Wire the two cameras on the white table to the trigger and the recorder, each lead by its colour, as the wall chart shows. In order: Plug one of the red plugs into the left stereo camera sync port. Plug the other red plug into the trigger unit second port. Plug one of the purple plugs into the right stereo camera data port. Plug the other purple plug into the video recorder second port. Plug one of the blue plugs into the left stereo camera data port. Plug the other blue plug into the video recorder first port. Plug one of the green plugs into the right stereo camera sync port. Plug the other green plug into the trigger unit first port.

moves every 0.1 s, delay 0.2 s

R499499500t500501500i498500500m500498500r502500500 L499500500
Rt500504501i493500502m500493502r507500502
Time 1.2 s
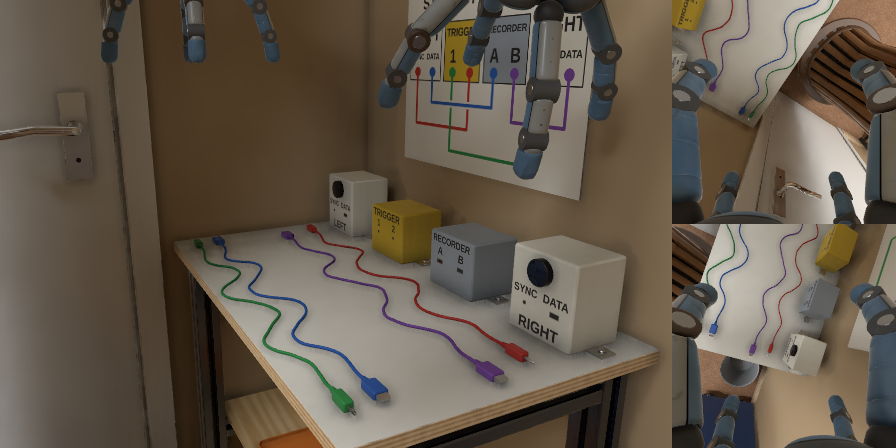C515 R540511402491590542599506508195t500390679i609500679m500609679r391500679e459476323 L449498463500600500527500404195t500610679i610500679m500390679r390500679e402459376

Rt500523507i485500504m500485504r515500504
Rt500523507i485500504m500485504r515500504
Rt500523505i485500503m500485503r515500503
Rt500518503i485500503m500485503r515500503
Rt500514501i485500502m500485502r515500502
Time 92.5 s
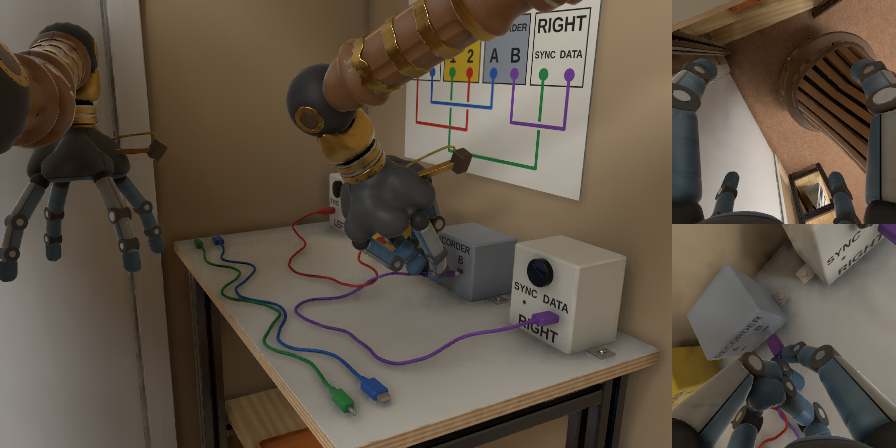C515 R531570441550582528429558460000t500518651i510500679m500476609r489500679e556461354 L410568449506599484577486438195t500610679i610500679m500390679r390500679e427507359

R501499501e500497503
R501499501
hold
hold
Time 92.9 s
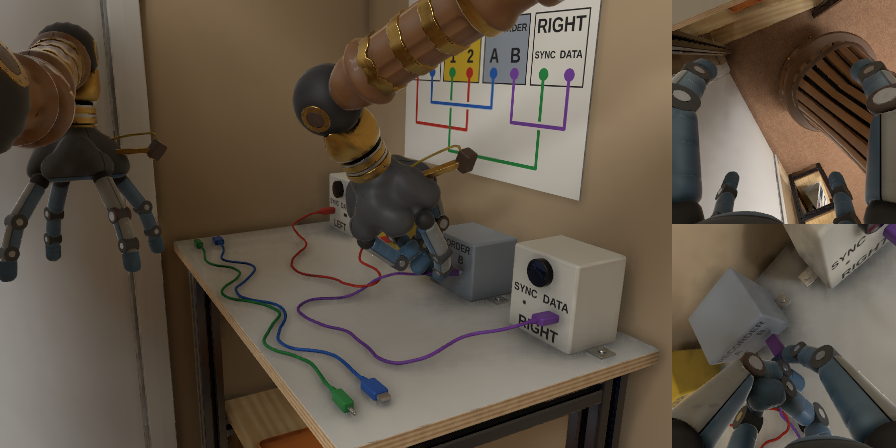C515 R532570441550582529429558460000t500519650i510501679m500476609r489501679e556460354 L410568449506599485577486438195t500610679i610500679m500390679r390500679e427507359

R501499501
hold
R502499501
R503500501
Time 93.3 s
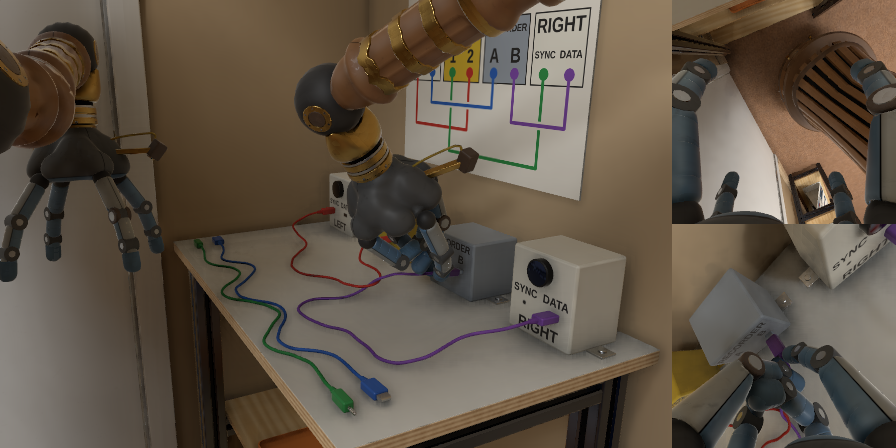C515 R533570441550582529429557460000t500519651i510501679m500476609r489501679e557459354 L410568449506599484577486438195t500610679i610500679m500390679r390500679e427507359

R504500502
R504499502
R504499502
hold
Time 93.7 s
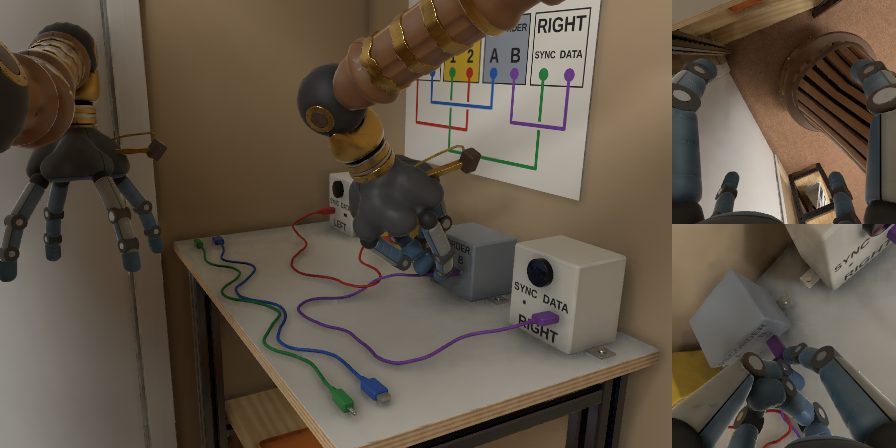C515 R533570442550582529429557460000t500518651i510503679m500476609r489503679e557459354 L410568449506599485577486438195t500610679i610500679m500390679r390500679e427507359

R504500501
hold
R504499502
R504499502
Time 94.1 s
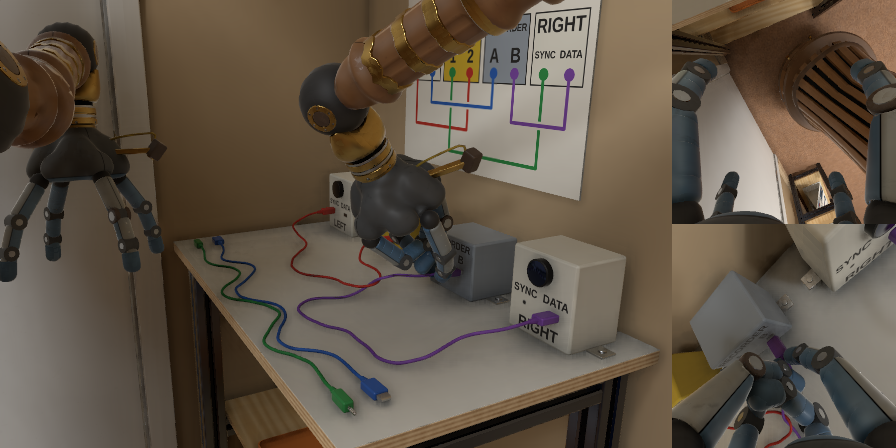C515 R534570442550582529429557460000t500519651i510504679m500476609r489504679e557459354 L410568449506599484577486438195t500610679i610500679m500390679r390500679e427507359

hold
R505500502t500504495i494492496r510493494
Ri493490495r513491492
Rt500504496i491490494
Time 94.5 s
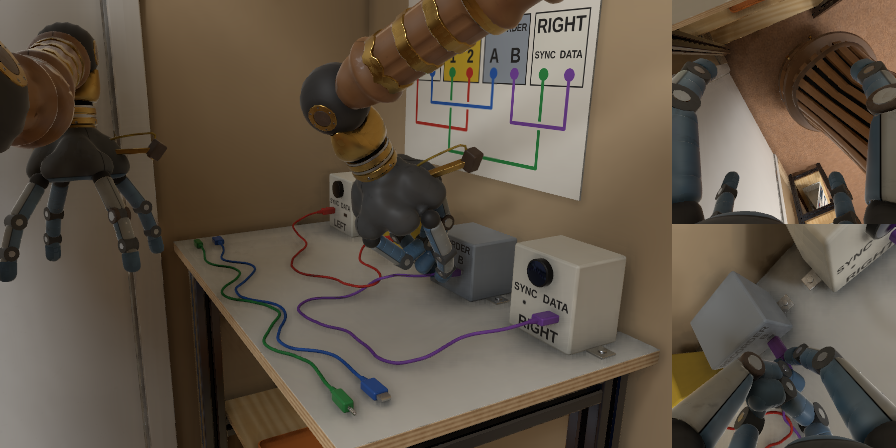C515 R534570442549582528428557460000t500519651i510504679m500476609r489504679e557459354 L410568449506599485577486438195t500610679i610500679m500390679r390500679e427507359

Rt500504497i487491492r513491492
Rt500504496i487491492r513491492
Rt500505494i487491492r513491492
hold
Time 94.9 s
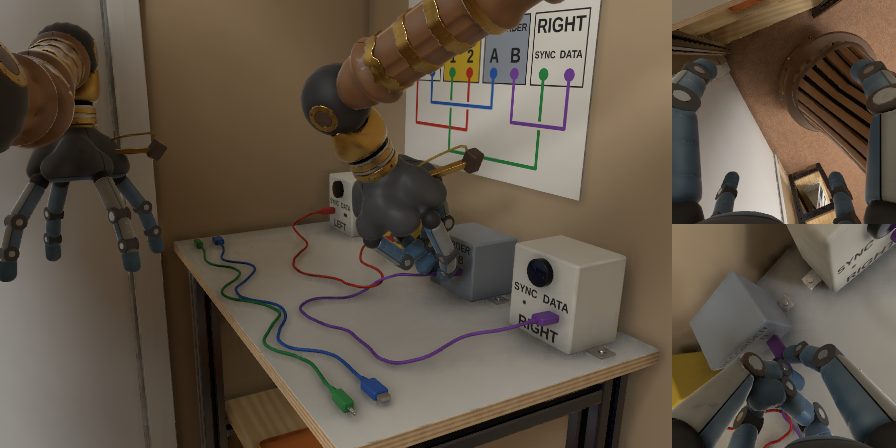C515 R534570442549582528428557460000t500518651i511501678m500476609r490501678e557459354 L410568449506599484577486438195t500610679i610500679m500390679r390500679e427507359

hold
hold
hold
R506498502
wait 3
R506498502
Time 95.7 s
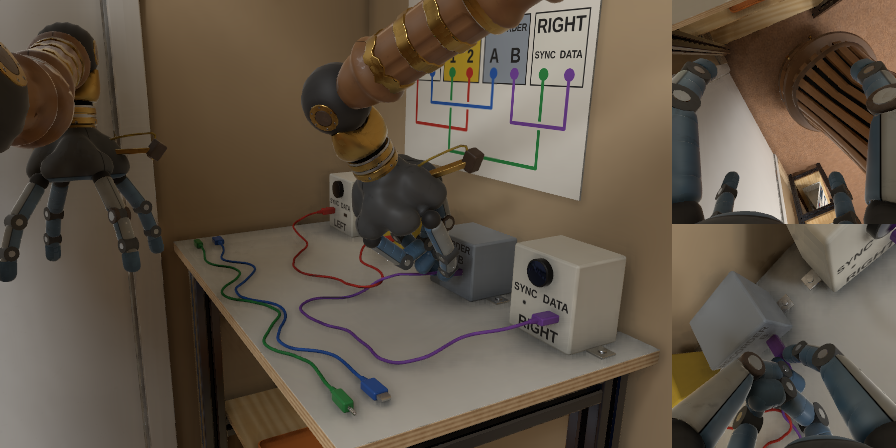C515 R534570442549582528428557459000t500519650i511501678m500476609r490501678e557459354 L410568449506599484577486438195t500610679i610500679m500390679r390500679e427507359

hold
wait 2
R507499502
hold
hold
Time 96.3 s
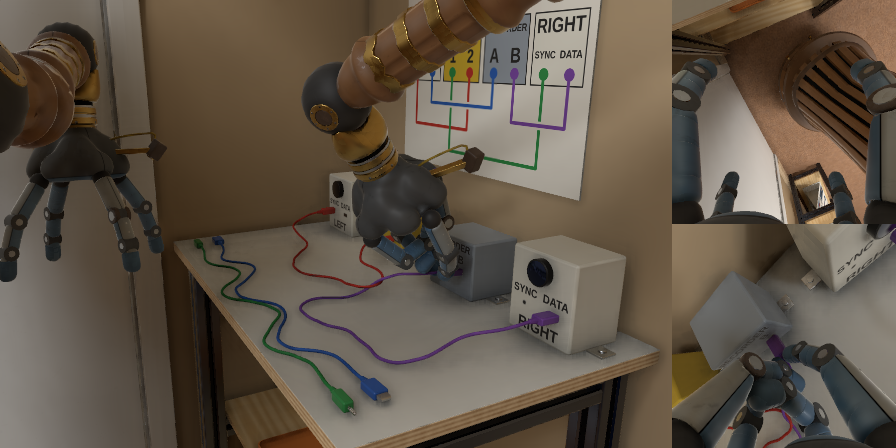C515 R534570442549582528428557459000t500519650i511501678m500476609r490501678e557459354 L410568449506599484577486438195t500610679i610500679m500390679r390500679e427507359

R507498503
hold
R508499503
hold
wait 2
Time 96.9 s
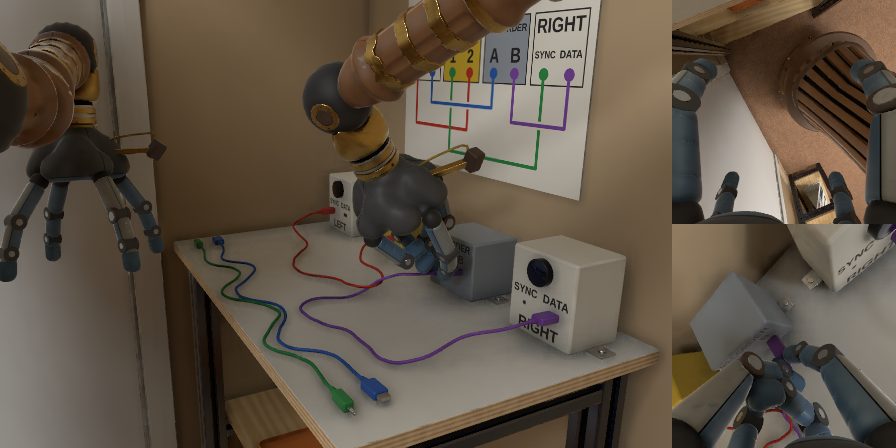C515 R534570442549582528428557459000t500519650i511501678m500476609r490501678e557459354 L410568449506599485577486438195t500610679i610500679m500390679r390500679e427507359

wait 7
R507499502
R506499502
R505499501
R503499500
R501499499
R500498499
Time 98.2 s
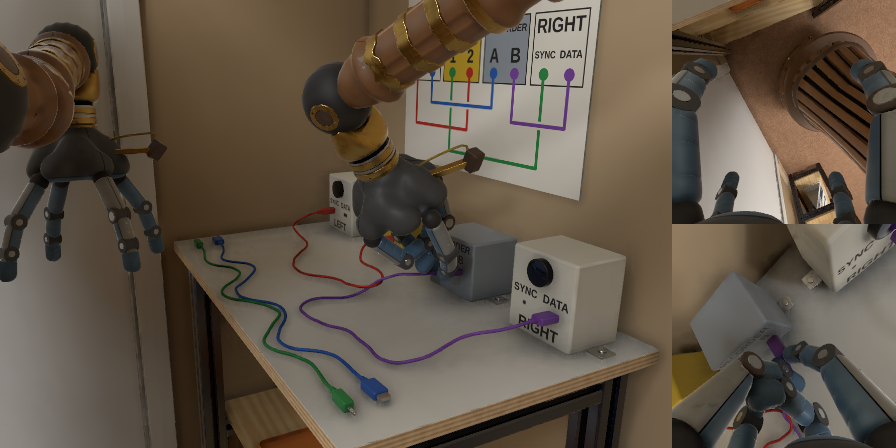C515 R534570442549582529428557459000t500519650i511501678m500476609r489501678e557459354 L410568449506599484577486438195t500610679i610500679m500390679r390500679e427507359

R500498499
R500498499
hold
Rt500504494i493504496m500498503r508504496
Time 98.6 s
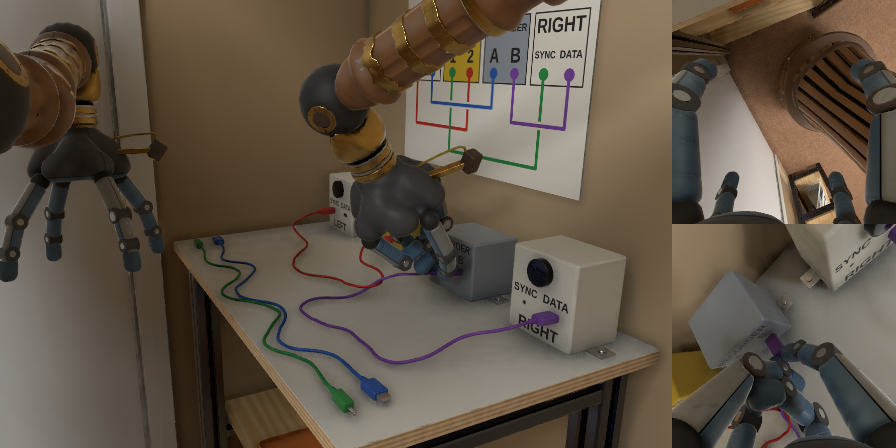C515 R533571442549582529428557460000t500519650i510497678m500476609r489497679e557460354 L410568449506599484577486438195t500610679i610500679m500390679r390500679e427507359

R501497500i489507494r512506493
Ri488509492r513508492
Ri506504501r494504501
Rt500504496i506500501r494500501
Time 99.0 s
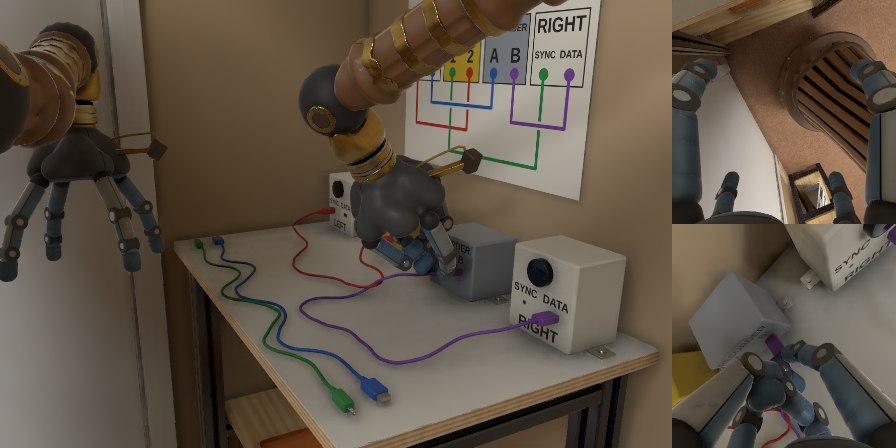C515 R534570442550582529429558460000t500519648i510501678m500476609r489502679e557459354 L410568449506599484577486438195t500610679i610500679m500390679r390500679e427507359

Ri506495501m500499504r494496501
Rt500504497i506495501r494495501
Rt500504497i506497500m500499504r497497499
Rt500504497
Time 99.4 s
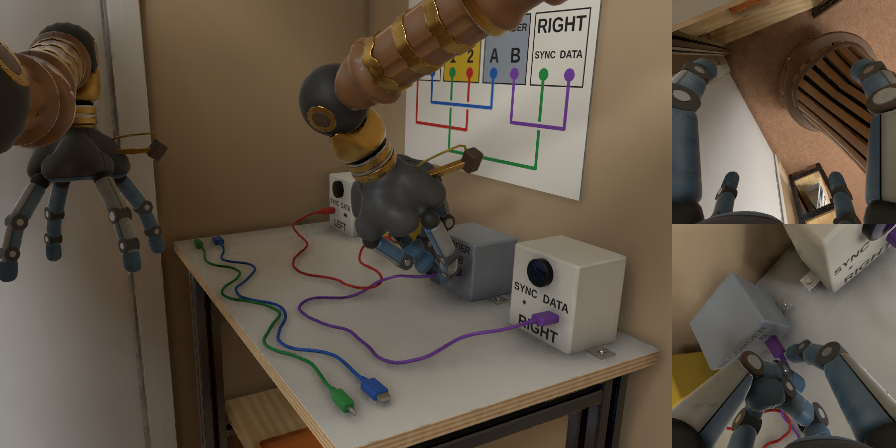C515 R534570441550582529429558460000t500519649i515501679m500475609r483501680e557459354 L410568449506599485577486438195t500610679i610500679m500390679r390500679e427507359

Ri502501500
Rt500505493
Rt500504494
Rt500504493
Rt500504494
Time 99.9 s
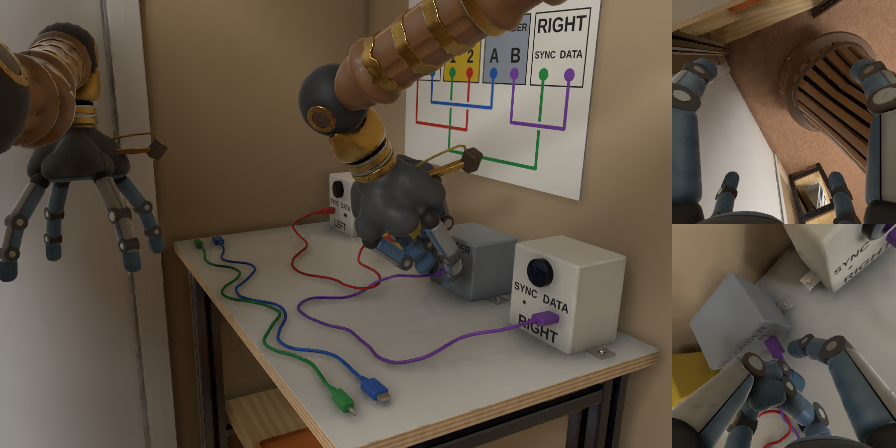C515 R534570441550582529429558460000t500519648i520500679m500476609r481500679e557459354 L410568449506599484577486438195t500610679i610500679m500390679r390500679e427507359

Rt500504495
hold
Rt500504496
R498500501t500504496
R498502502500501500500t500504497
R498503503500503500500t500504497
R497503503500503500500t500504497
R497503503500502500500
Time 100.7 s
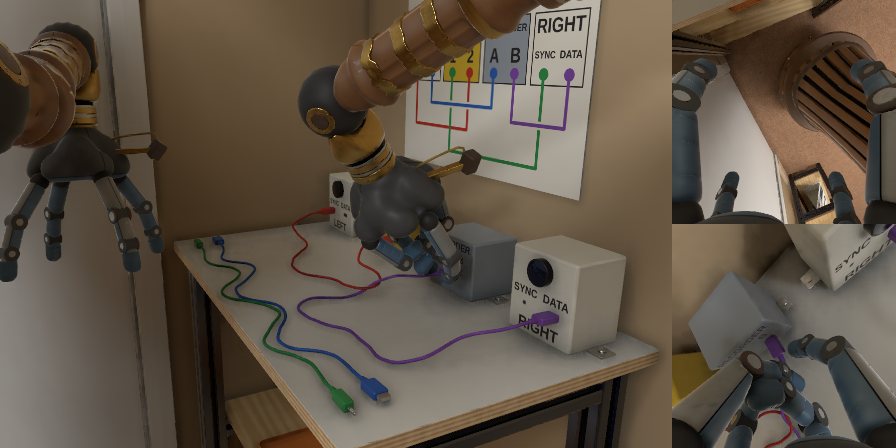C515 R534571442551582527428558462000t500518650i520500679m500475609r481500679e556461355 L410568449506599485577486438195t500610679i610500679m500390679r390500679e427507359

R498502503500502500500t500505493
R498501501t500504493
hold
Rt500504494
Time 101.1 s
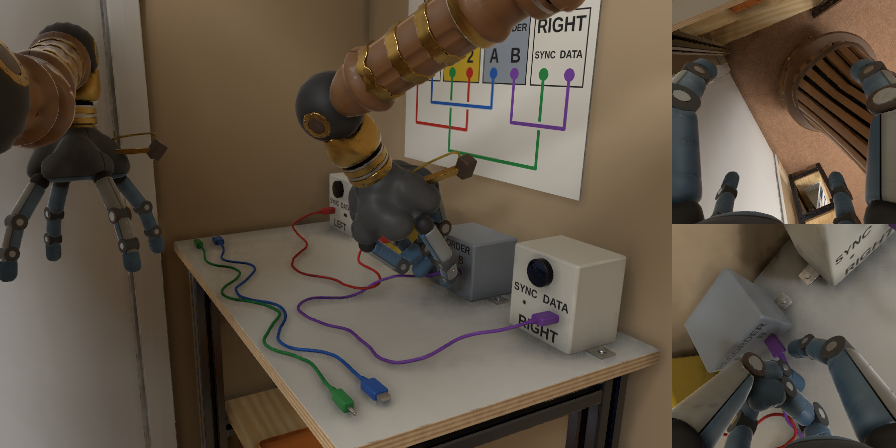C515 R533573443551582526427557464000t500519648i520500679m500476609r481500679e555462356 L410568449506599484577486438195t500610679i610500679m500390679r390500679e427507359

Rt500504495
Rt500504496i494500500r506500500
hold
Rt500504497i494500500r506500500
Rt500504497i493500498r508500498
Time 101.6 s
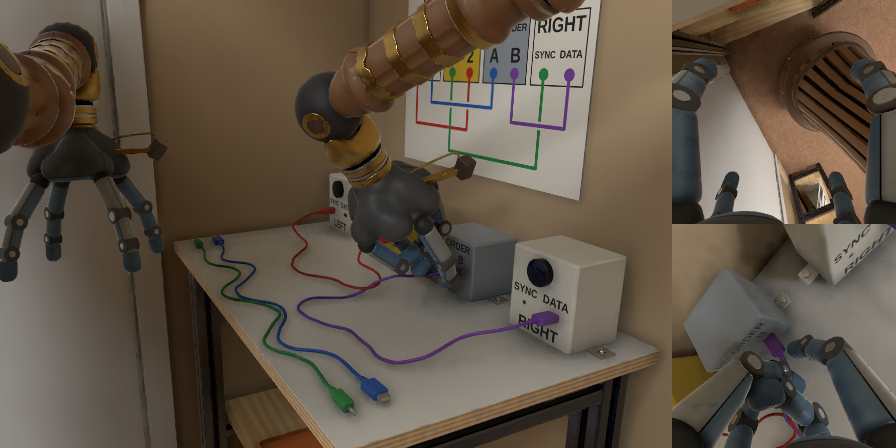C515 R533573443551582526427557464000t500519648i518500679m500475609r483500679e555462356 L410568449506599484577486438195t500610679i610500679m500390679r390500679e427507359

Rt500504497i493500498r509500497
Rt500504497i493500498r510500495
Ri493499498r511500494
Rt500505493i492498497r513501492
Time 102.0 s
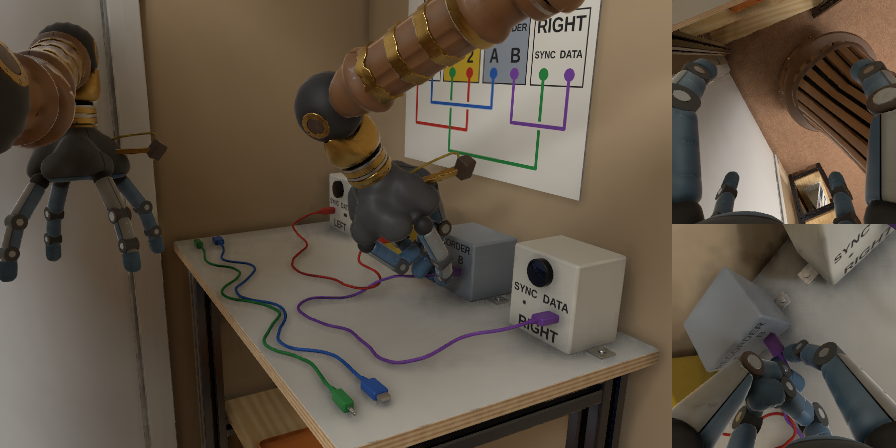C515 R533572443551582526427557464000t500518650i512501679m500476609r490500678e555462356 L410568449506599484577486438195t500610679i610500679m500390679r390500679e427507359

Rt500504494i489497495
Rt500504494i487497492
Rt500504494i487496492
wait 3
R500499500
R501498500
R503498500
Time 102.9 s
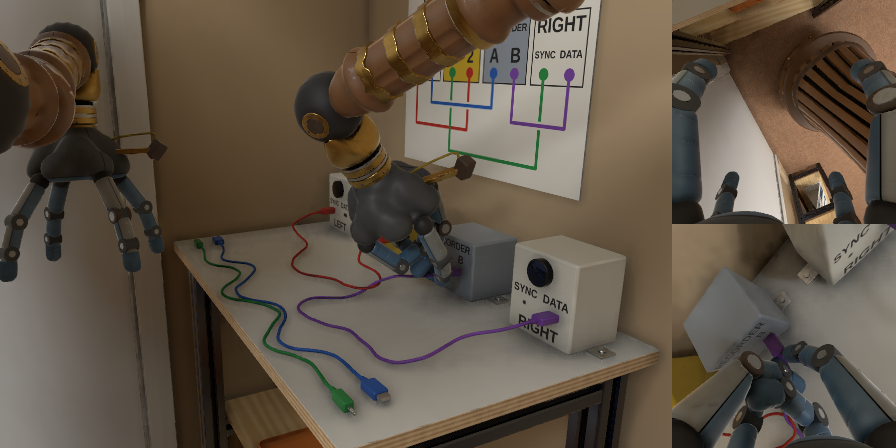C515 R533573443551582526427557464000t500519648i511501679m500475609r490500678e555462356 L410568449506599484577486438195t500610679i610500679m500390679r390500679e427507359

R504499501
R505499501
R505499502i491496494r508497496
R506499502t500505495i488493493r511495494
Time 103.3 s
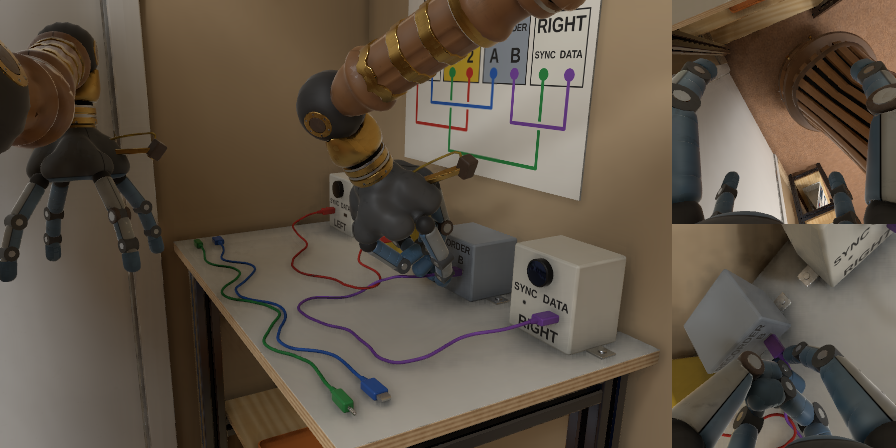C515 R534572443551582526426557463000t500519647i510503679m500476609r490502678e555462356 L410568449506599485577486438195t500610679i610500679m500390679r390500679e427507359

R505500502i487491492r513492492
R505500502500500499500r513491492
Rt500504495i487491492r513491492
Rt500504496i487491492r513491492
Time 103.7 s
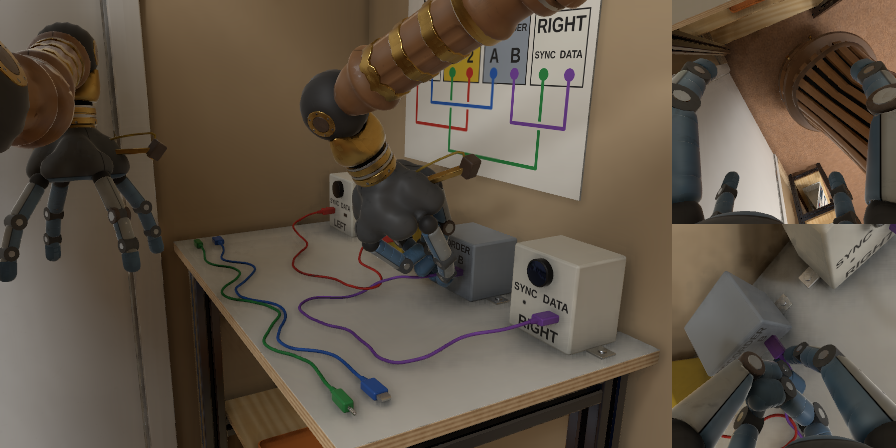C515 R534572443550582526426557463000t500519647i511503678m500476609r491502678e555462356 L410568449506599484577486438195t500610679i610500679m500390679r390500679e427507359

R505499502500500499500
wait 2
R505498501
R504498501
R502498500
R501498499
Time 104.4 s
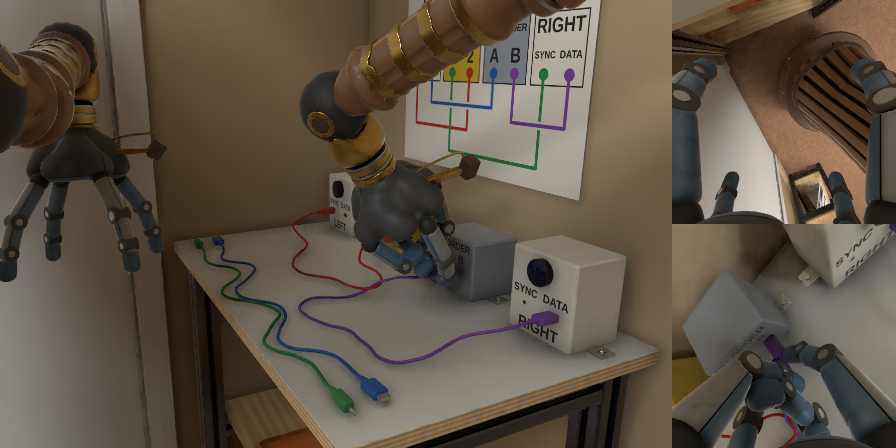C515 R534573443550582526426557463000t500519649i511501678m500475609r491501678e555462356 L410568449506599484577486438195t500610679i610500679m500390679r390500679e427507359

R499499499
R498498498
R498498498
hold
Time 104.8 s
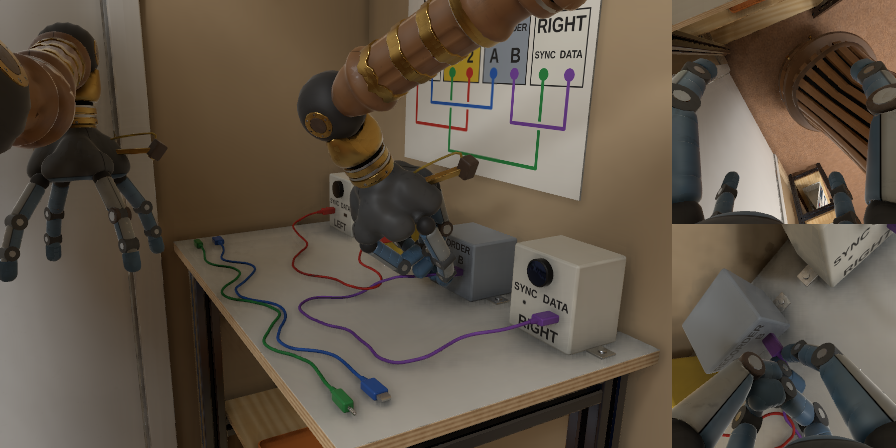C515 R533573442551582526427557463000t500519648i511498678m500476609r491497678e555462356 L410568449506599484577486438195t500610679i610500679m500390679r390500679e427507359

hold
Ri490507495r507508496
Ri488509494r511509494
R499499499t500504496i488509493r512509493
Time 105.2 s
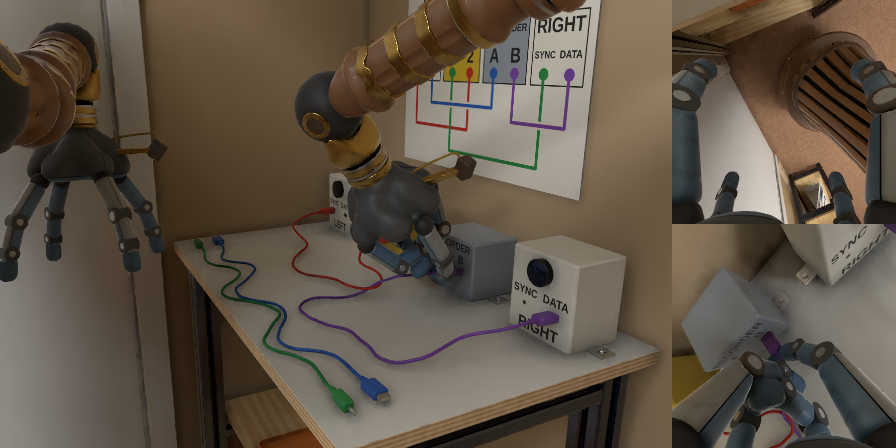C515 R533572442551582526427557463000t500519648i511497678m500476609r490496678e555462356 L410568449506599484577486438195t500610679i610500679m500390679r390500679e427507359

Rt500504497i501506499r499506499
Ri506503501r494503501
Rt500504497i506499501r494499501
Rt500504497i506495501r494495501
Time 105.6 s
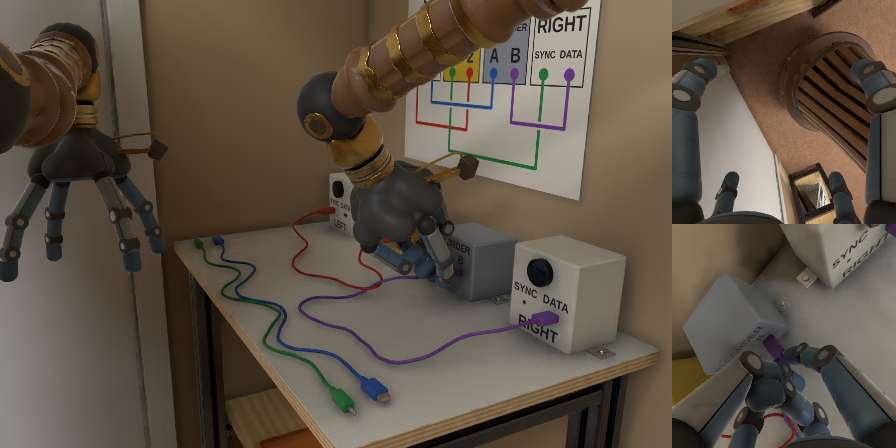C515 R533572442551582526427557463000t500519650i511505678m500475609r489505678e555462356 L411568449506599484577486438195t500610679i610500679m500390679r390500679e427507359

Ri506495500r494496500
Rt500505494
Rt500504494i503499500
Rt500504494i501500500
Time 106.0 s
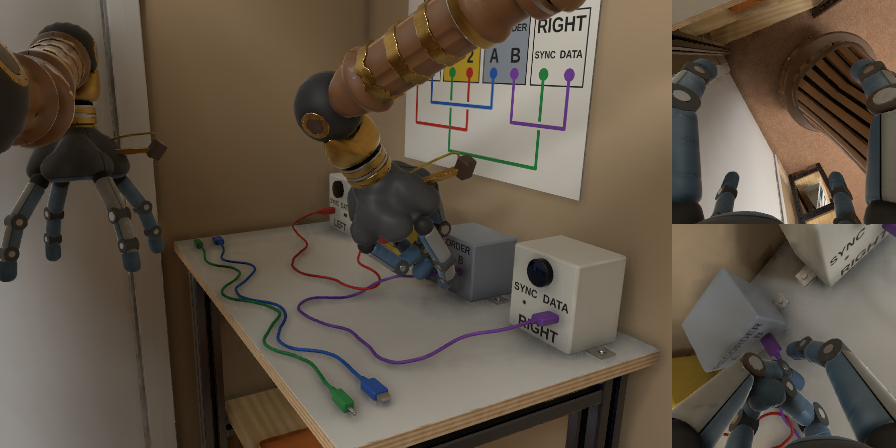C515 R533572442551582526427557463000t500518651i519500679m500476609r481500678e555462356 L410568449506599484577486438195t500610679i610500679m500390679r390500679e427507359

Rt500504494
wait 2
R498496500t500504496
R497492500
R493488501500498500500t500504497
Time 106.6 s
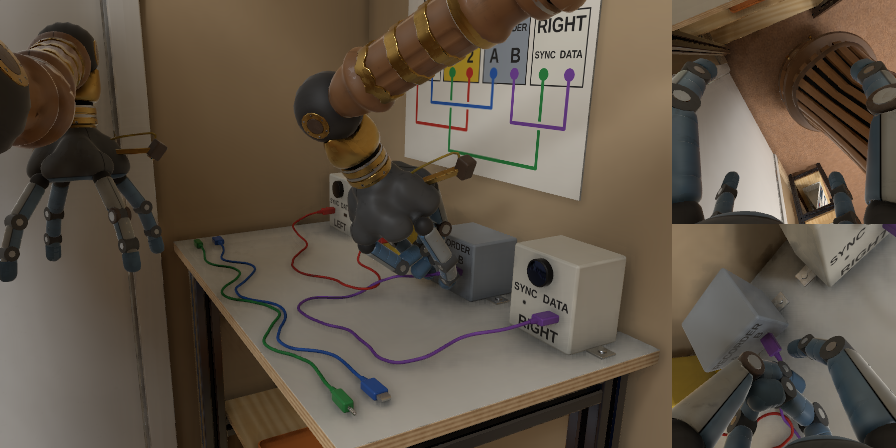C515 R533572442551582526427557463000t500519648i520500679m500476609r480500679e555462356 L410568449506599484577486438195t500610679i610500679m500390679r390500679e427507359

R488486503500496500500t500504497
R481484508500493500500t500504497
R475484514500489499500
R470487519500485499500t500505493
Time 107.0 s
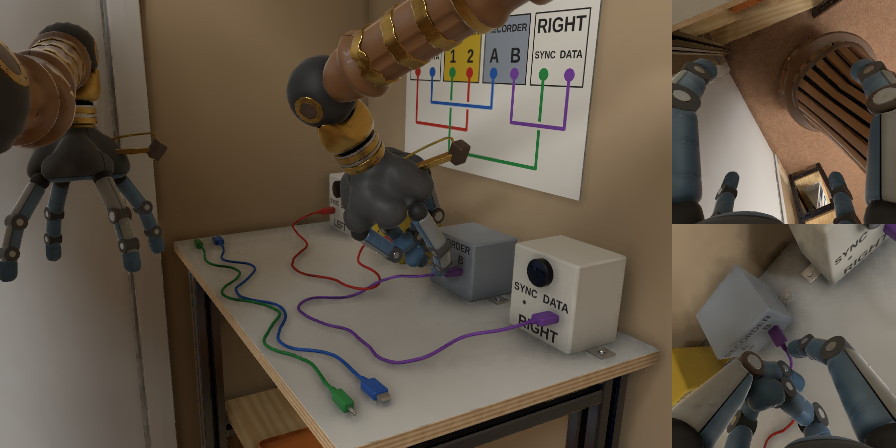C515 R528566444549582529429557459000t500518651i520500679m500476609r480500679e556459357 L410568449506599485577486438195t500610679i610500679m500390679r390500679e427507359

R466491522499483500500t500504494
R465493523500483500500t500504494
R465494524500482500500t500504494
R466495524500481501500t500504495e493488522
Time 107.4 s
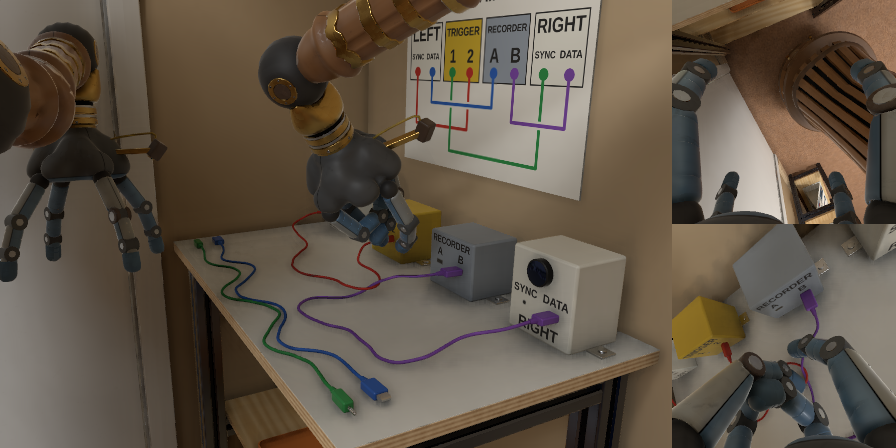C515 R514562453542582540442558443000t500519648i520500679m500476609r480500679e554455366 L410568449506599484577486438195t500610679i610500679m500390679r390500679e427507359

R466496525500482501500
R466496524500482500500t500504496
R465497524501482500500t500504496
R465498524501482501500t500504497
